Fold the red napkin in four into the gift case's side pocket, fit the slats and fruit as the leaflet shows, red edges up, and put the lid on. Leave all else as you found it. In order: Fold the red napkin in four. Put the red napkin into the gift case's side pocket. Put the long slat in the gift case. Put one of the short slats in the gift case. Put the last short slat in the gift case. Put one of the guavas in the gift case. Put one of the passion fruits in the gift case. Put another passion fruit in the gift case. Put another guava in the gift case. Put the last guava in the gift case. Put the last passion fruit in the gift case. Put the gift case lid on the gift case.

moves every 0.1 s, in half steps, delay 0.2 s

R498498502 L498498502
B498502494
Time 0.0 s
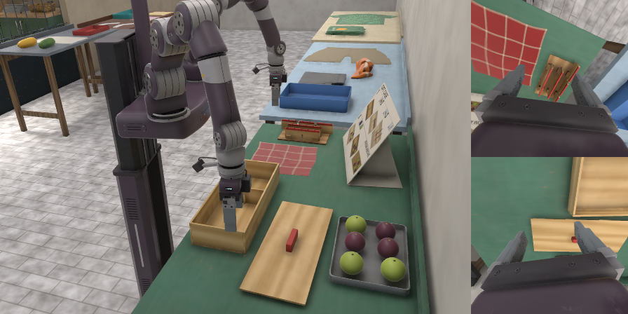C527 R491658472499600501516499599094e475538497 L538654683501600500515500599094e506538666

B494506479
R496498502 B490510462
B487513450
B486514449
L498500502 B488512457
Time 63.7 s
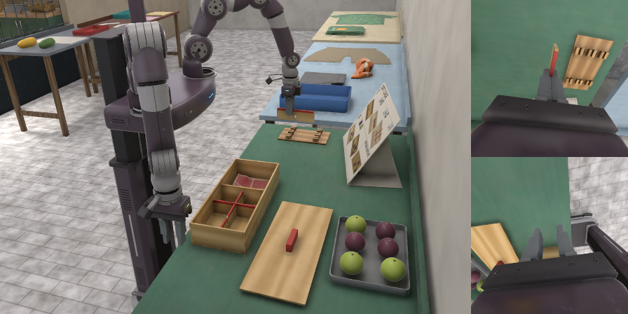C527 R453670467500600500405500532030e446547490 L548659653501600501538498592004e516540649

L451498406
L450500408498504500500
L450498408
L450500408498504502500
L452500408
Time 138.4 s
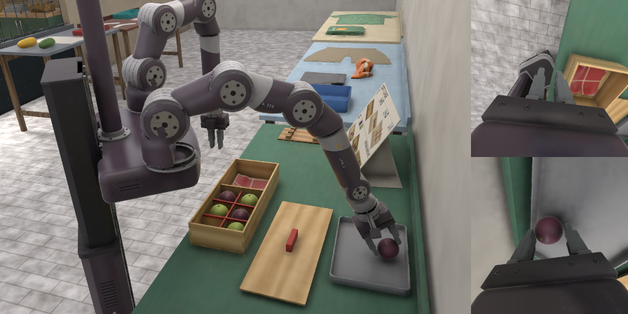C527 R595692479545589504411546491058e532582473 L475669604500600500595500468022e468543597

R498498498500500500497
hold
R498498500
R498498500500500500497
hold
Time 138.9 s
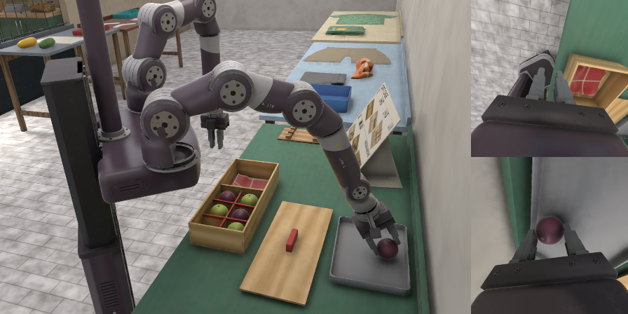C527 R595692478545589504411545491053e532582473 L475669604500600500595500468022e468543597

hold
R498478500
R498454500e486468498
R500432500e476452499
R498420500e478442499
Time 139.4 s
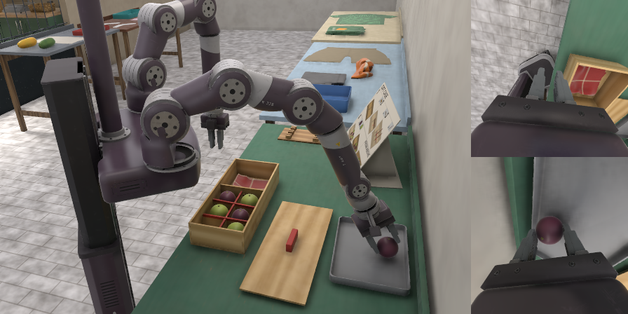C527 R595687479545589504411545491052e531578473 L475669604500600501595500468022e468543597

R500420500e482440498
R500432498e482452498
R500450498
R500468500500500500500
R500484500
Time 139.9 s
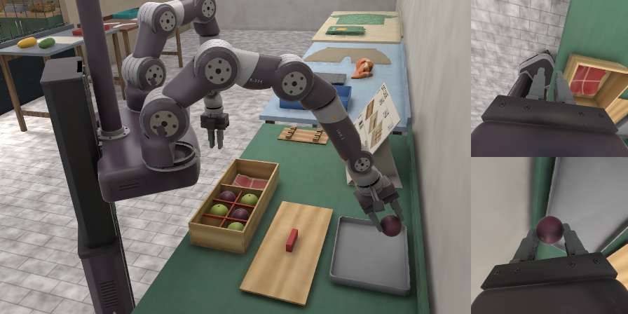C527 R595670478545589504411546490052e526564472 L475669604500600500595500468022e468543597

hold
hold
B499500500
B492503500
B479507499
B464512498
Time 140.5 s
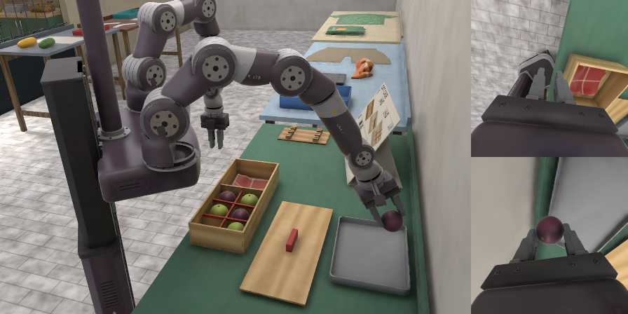C527 R595668479545589504411545490052e524563472 L475669604500600500595500468022e467543597

B453516497
B448518497
B448517498
B453516498
B464512498
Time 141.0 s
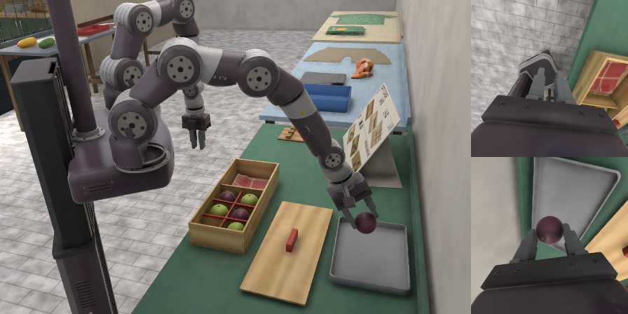C527 R571667477546589503412546491052e498563472 L451669604500600501595500468022e442543597

B478507499
hold
hold
hold
hold
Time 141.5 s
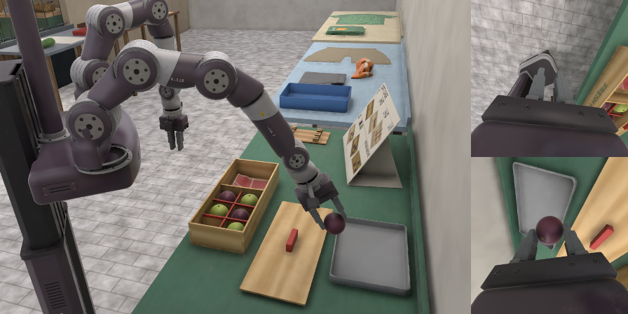C527 R557667477546589503412546492052e488563471 L438669604500600500594500467022e432543597

hold
hold
hold
hold
hold
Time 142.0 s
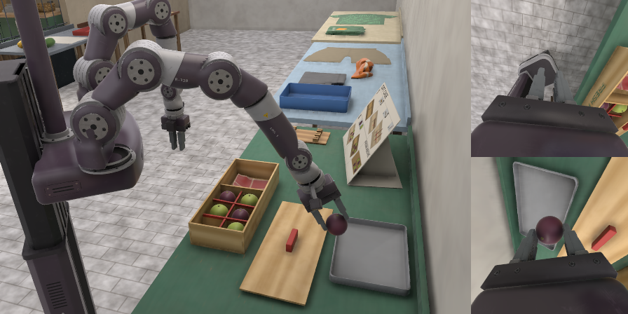C527 R558668477546589503411546492052e488563471 L438669604500600501594500467022e432543597

hold
R473498507500498504500
R446498518499494508500
R422498527497490510500
R407500536496488514500
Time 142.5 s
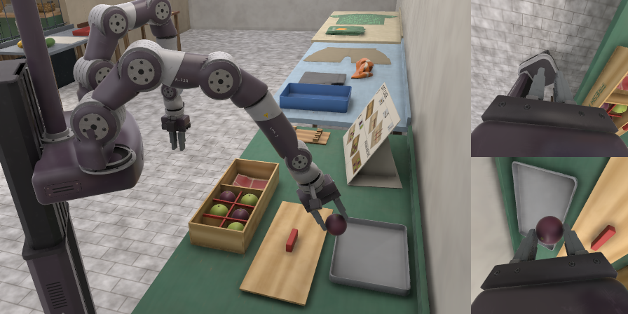C527 R555668478544590504411544490052e486561472 L439669604500600501594500467022e432543597

R399500537496488516500
R395502538498488518500
R395502540498488518500
R397502538498488518500
R393502540498486518500e471476527
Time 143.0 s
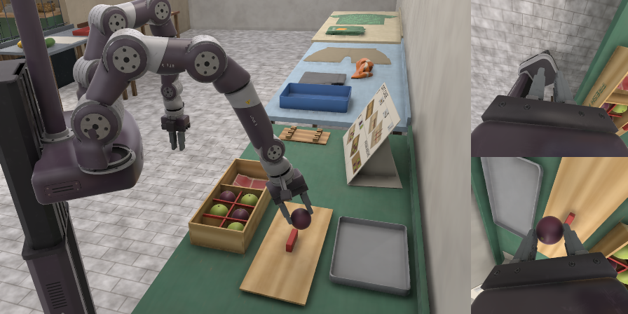C527 R530668487532595505407532480052e478552478 L439669604500600500594500467022e432543597

R393502540498486518500e468480529
R393500538498488518500
R395500538498488518500
R393502538496488518500
R393502538496488518500
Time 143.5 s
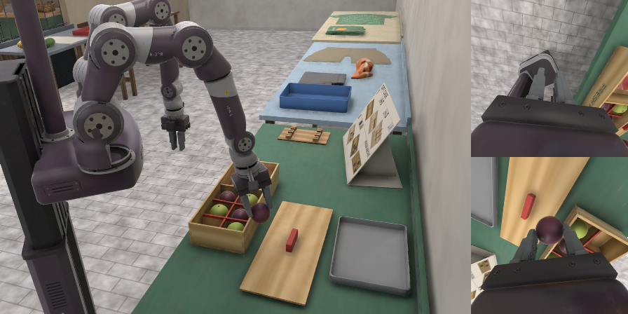C527 R503668496517598506407517469052e470546485 L439669604500600500594500467022e432543597

R395500538494488515500
R401498535494488515500
R418498529495490511500
R441500519497494508500
R465500510497496506500
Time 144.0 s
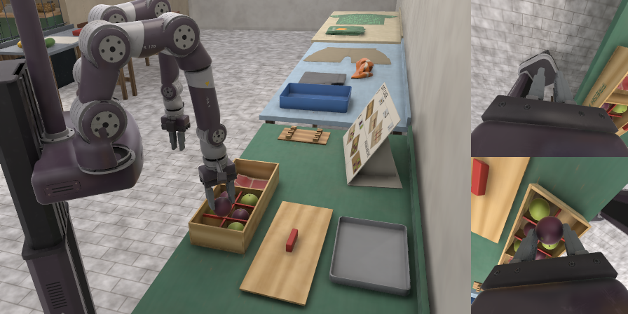C527 R477669506503600502409503458052e461543496 L439669604500600500594500467022e432543597

R483498504
R494498501
hold
hold
hold
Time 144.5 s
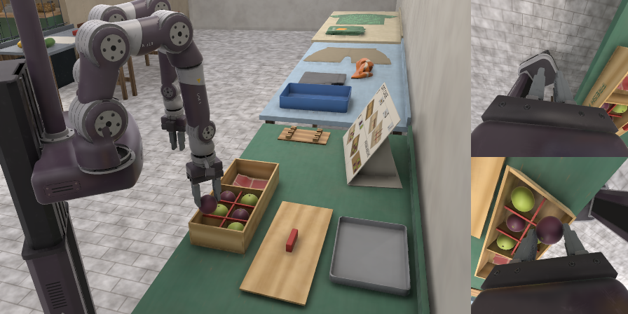C527 R471669508500600500410500456052e459543498 L439669604500600500594500467022e432543597

hold
R494524499
R492552499
R492562499
R496558500
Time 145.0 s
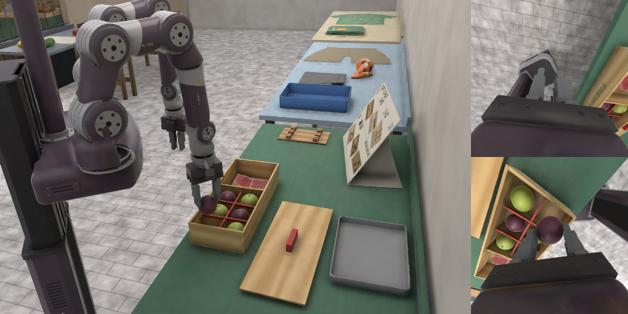C527 R470672508499600500410499456052e461548500 L439669604500600500594500467022e432543597

R496552498
R496546498
R498534498
R498524498502500500504
R500512498
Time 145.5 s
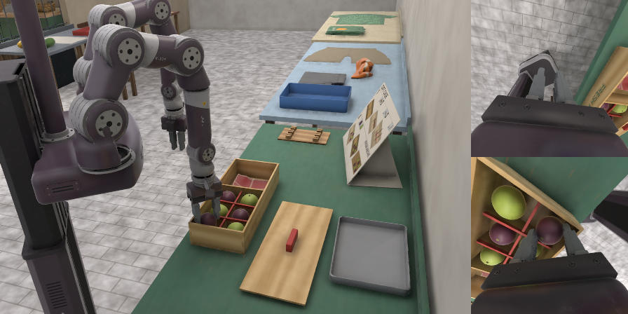C527 R469687508499600499410499456052e464561504 L439669604500600501594500467022e432543597

R498504498500500500500
Re472510479
Re472508479
Re482508484
Re485506486
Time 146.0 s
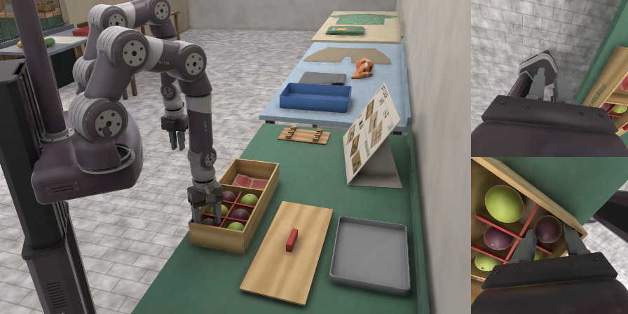C527 R469689508499600499410499456056e464563504 L439669604500600500594500467022e432543597

Re484506486
Re484508484
Re484508484
Re484508484
Re484508484
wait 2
R498480498 L525490493500500500507
R498460498 L546482489
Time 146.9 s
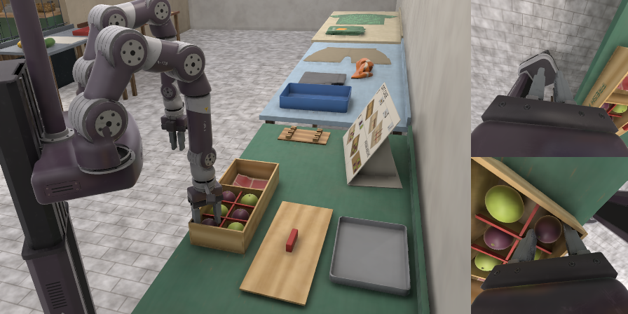C527 R469689508499600499410498456056e464562504 L439669604500600500594500467022e432543597

R500466498 L533486492
Re507486505 L511494495
L500498498
hold
hold
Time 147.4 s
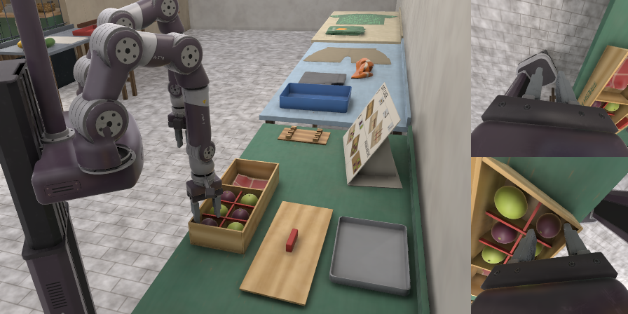C527 R469684508499600500410499456056e464557503 L445667603500600500594500467029e439541596

hold
hold
R500488500 L510494497500500500512e494498483
R500456500 L550482490
R504432496500502500500e506434499 L584468484500500500511e522486450
R523436491500508500500e528436499 L603466478e512492435
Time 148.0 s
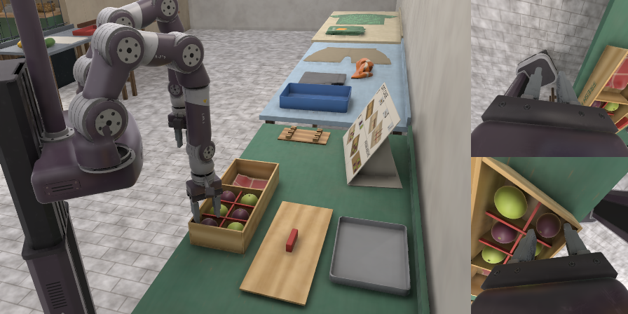C527 R469682508499600500410499456056e463553503 L447666603500600501594500467041e442539595

R543456481500516500500 L609462478496500504511
R564480473500526500500 L612460475490500503500
R576500471500532502497 L604464474494500499511
R578508471500532502500e599506495 L593466483e504514464
R576508471500530498500e595506495 L586468484498498498512e503520470
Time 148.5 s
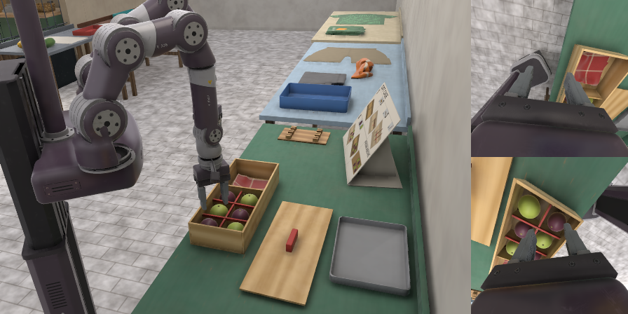C527 R480670504499600500405499469056e471545497 L474657598499600501595501467074e450536583

R583514465500534498500e577516477 L588468484e515522476
R591516462500538498500 L594466485500500498507
R589514464500536500500 L588468484
R587512466498534498500 L570472484
R588510468498536498500 L545482491
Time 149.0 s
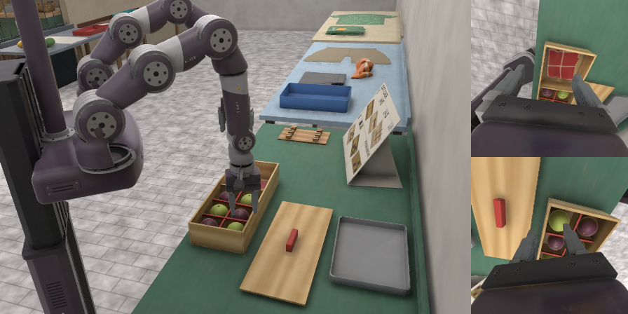C527 R502673497499600500400499499053e488549490 L500648594500600501595500468093e454542577

R586508470500536498497 L521492496
R580508471500532498500 L506496499
R569508474498528498500 L500498500
R544506483498518498500
R523502493500510498500
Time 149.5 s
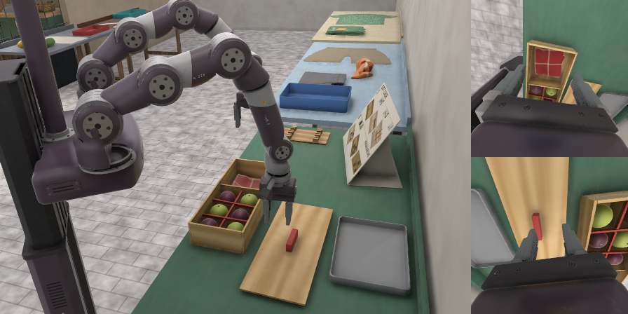C527 R525676489499600500404499530050e494558482 L509645592500600501595500468093e457544576

R508498497
hold
hold
L498498500
hold
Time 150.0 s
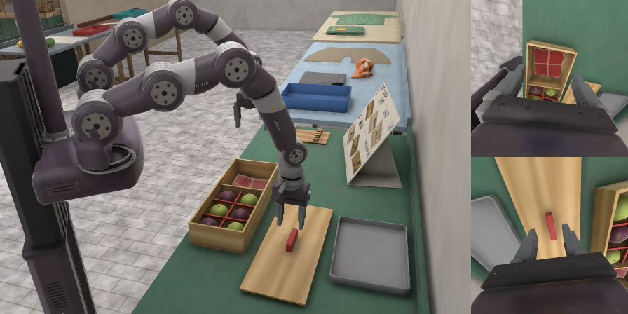C527 R530677488499600500407499536050e495559481 L509645592500600501595500468093e457544576

hold
R501520512
R503542523
R505554527
R505556525
R502556516
R499550506
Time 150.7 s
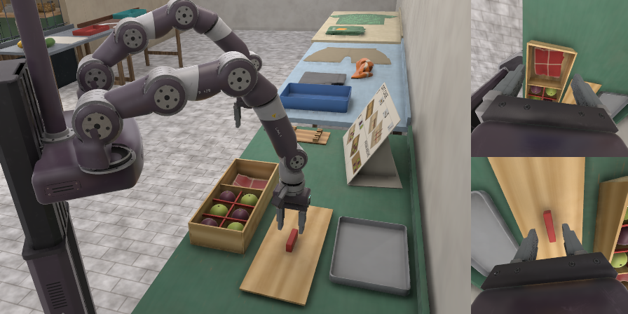C527 R531686492499600500407499536050e496571484 L509645592500600501595500468093e457544576

R498540502
R498530500
R498516500
hold
hold
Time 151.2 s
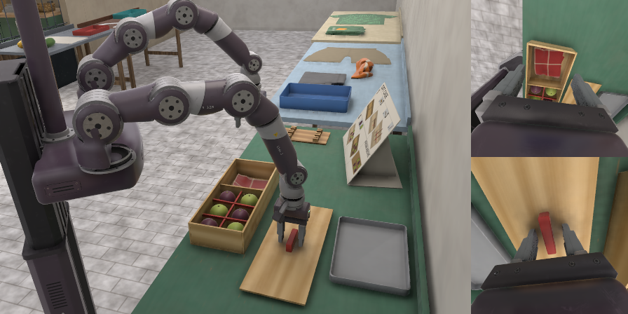C527 R531698493499600500407499536050e497580485 L509645592500600501595500468093e457544576

R498496500500500500460
R498498500500500500460
R500498500500500500460
R496498500500500500480
R498496500
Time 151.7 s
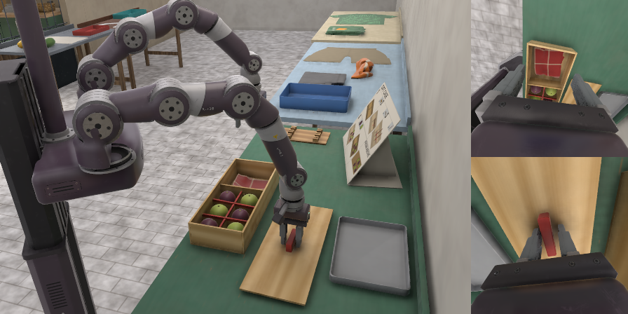C527 R531698494499600500407499536017e497580485 L509645592500600501595500468093e457544576

R498476500
R498450500
R498426500
R498416500
R500414500
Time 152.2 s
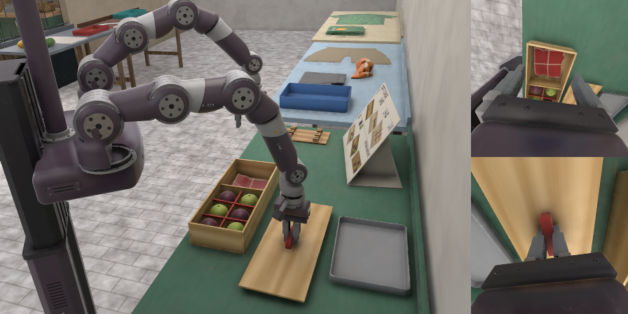C527 R531691493500600500407500536018e496572485 L509645592500600501595500468093e457544576

R500420500
R498440500
R500460500
R500480500
hold
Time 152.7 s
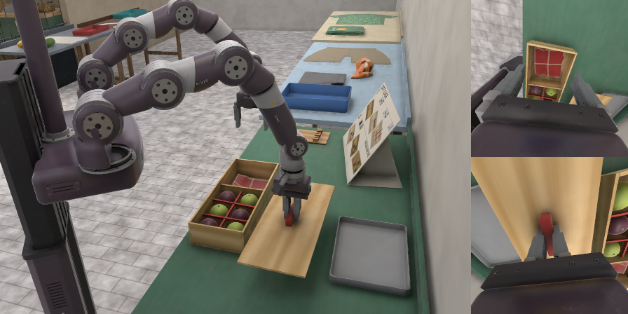C527 R531673493499600500407499536018e493557484 L509645592500600501595500468093e457544576

hold
hold
R480494516
R458494533500498500500
R438494551
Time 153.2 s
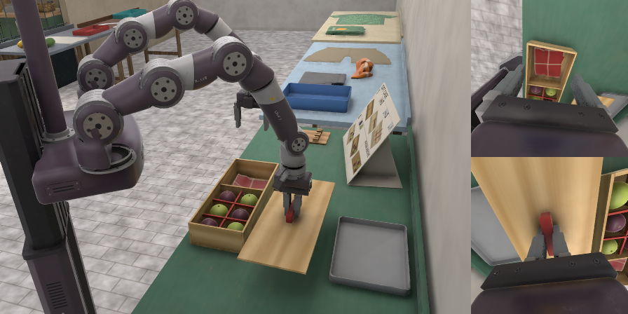C527 R530672495499600500407499536018e493556485 L509645592500600501595500468093e457544576

R429496560
R424496566500498500500
R422496565
R422496563500496502500
R422496563
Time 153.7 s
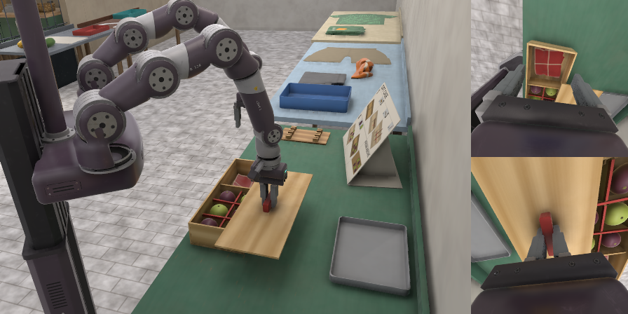C527 R512672510501600500406501535018e485551498 L509645592500600501595500468093e457544576

R422494565
R422496563502498500500
R431496556502496502500
R442496546
R465496528
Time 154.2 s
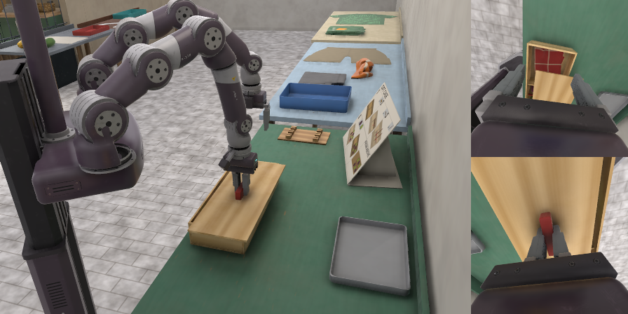C527 R493672527500600500406500533018e475549512 L508645592500600501595500468093e457544576

R482496512
R492496503
R496496500
hold
hold
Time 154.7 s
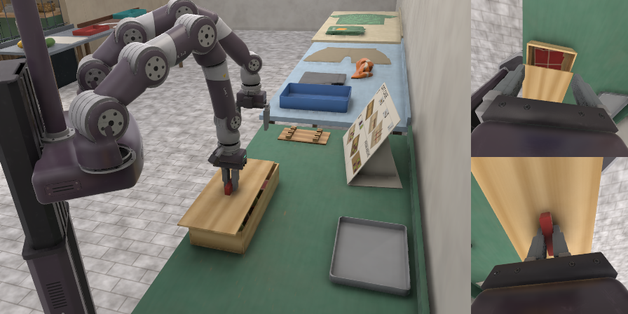C527 R488672531499600500405499532018e472548515 L509645592500600501595500468093e457544576

hold
R507498523
R517500546498500498500
R521502559
R520504557
R513508540
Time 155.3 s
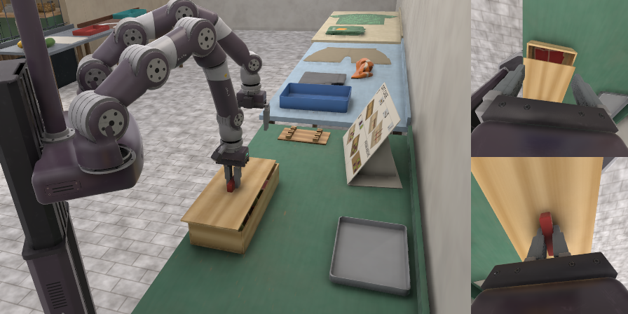C527 R491673539499600498405500532018e471552519 L509645592500600501595500468093e457544576

R506514521
R501516506
R500512500
R498508498
R498506498
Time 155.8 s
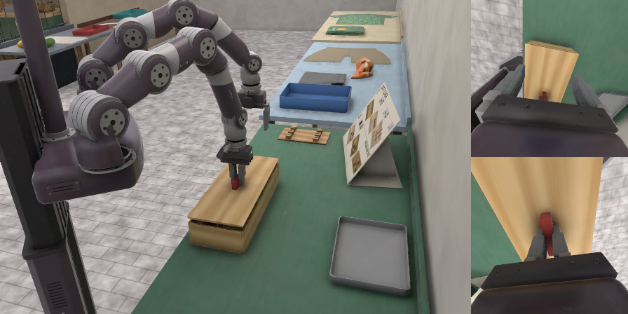C527 R493677545500600499405500532018e471558522 L509645592500600501595500468093e457544576

R498506498
R498506498
R498506498
R498506498
R498504500
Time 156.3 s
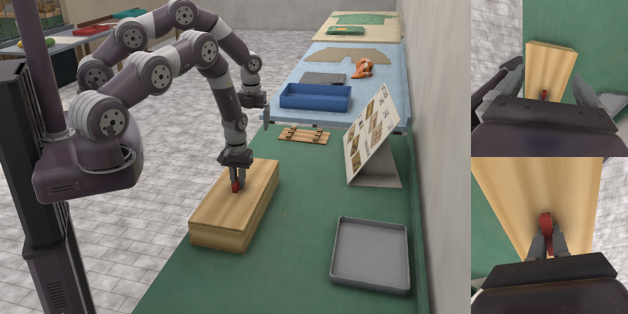C527 R493679545500600500405500532018e472560522 L509645592500600501595500468093e457544576

hold
hold
R498500498
R498500498500500500527
hold
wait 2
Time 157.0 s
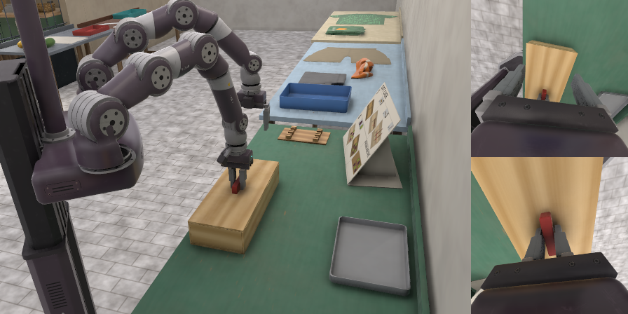C527 R493680545499600499405499532045e472560522 L509645592500600501595500468093e457544576

R498492498
R498470498
R498444496500500498507
R494430485
R488424468500500500515
